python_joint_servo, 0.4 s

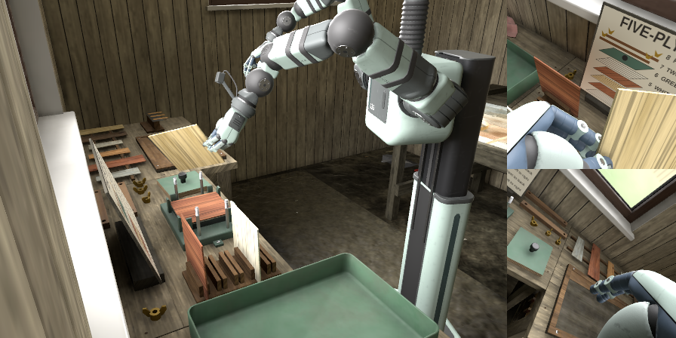R joints 157 -15 -62 117 -60 -17 -10, 437 -353 361, 0 0 -100, 100 0 0, 81, tips 13 -11 103, 20 89 104, 5 90 105, -9 34 56. L joints 128 17 55 94 65 4 86, 618 126 274, 62 -44 -65, -17 -88 44, 0, tips 13 -33 104, 20 -42 105, 5 -43 104, -9 -36 47. Torso joints 748. Base. Camera 569 1078 611, -6 -92 -40, -100 8 -3
right.servo_j([2.733, -0.257, -1.089, 2.042, -1.050, -0.297, -0.170])
right.gripper.move(0.081)
right.move_thumb(0.013, -0.011, 0.103)
right.move_index(0.020, 0.089, 0.104)
right.move_middle(0.005, 0.090, 0.105)
right.move_ring(-0.009, 0.034, 0.056)
left.servo_j([2.232, 0.292, 0.956, 1.637, 1.130, 0.074, 1.506])
left.gripper.move(0.000)
left.move_thumb(0.013, -0.033, 0.104)
left.move_index(0.020, -0.042, 0.105)
left.move_middle(0.005, -0.043, 0.104)
left.move_ring(-0.009, -0.036, 0.047)
torso.move(0.748)
base.move(0.000, 0.000, 0.000)

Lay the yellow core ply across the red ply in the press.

right.move_thumb(0.013, -0.010, 0.103)
left.servo_j([2.034, 0.294, 1.043, 1.722, 1.055, 0.316, 2.119])
left.move_thumb(0.018, -0.068, 0.082)
left.move_index(0.014, -0.023, 0.095)
left.move_middle(0.003, -0.026, 0.093)
